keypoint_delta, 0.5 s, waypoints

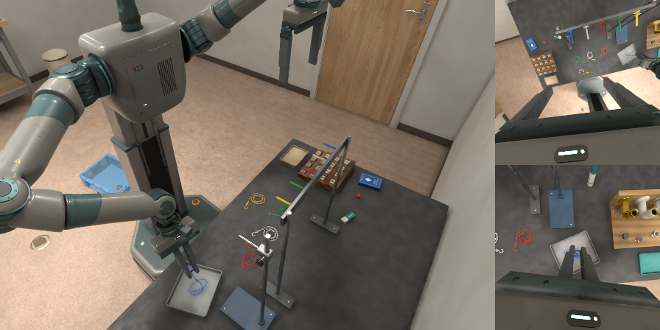R -172 899 451, 25 93 -27, -74 0 -67, 15. L 141 416 802, 0 100 0, -67 0 -74, 128. Camera 1053, 0 70 71, 100 0 0

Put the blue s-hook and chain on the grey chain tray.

R517581482474510523481510530 L500500500
